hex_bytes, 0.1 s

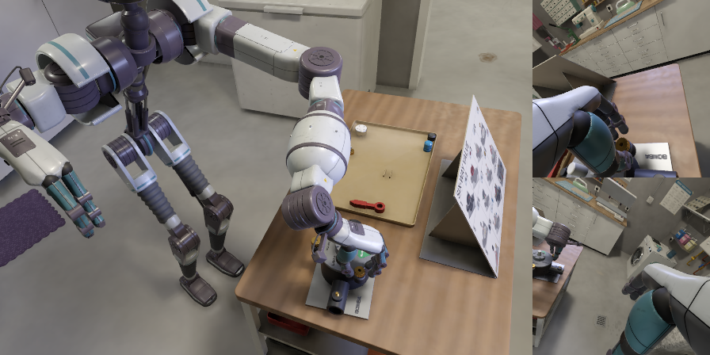R -409 501 490, 0 100 0, 77 0 -64, 119, tips 21 -14 152, 30 130 154, 6 130 155. L 123 873 556, -1 100 -2, -99 -2 -13, 30, tips 21 -32 153, 33 -83 155, 9 -83 154. Base. Camera 1795, -8 69 72, 99 12 0

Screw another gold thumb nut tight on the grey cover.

80080080080080080000080080080080080080080080080080B7F87FC815814573BEA800800800800800800800800800800800800
